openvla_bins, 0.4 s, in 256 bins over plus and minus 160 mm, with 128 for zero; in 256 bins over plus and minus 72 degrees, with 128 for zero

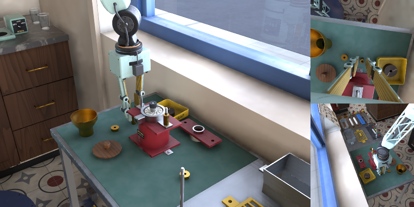R -81 32 1221, 2 87 49, 82 -30 49, 30. Base. Camera 677, -2 -87 -49

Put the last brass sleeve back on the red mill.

128 135 132 128 128 128 43 128 128 128
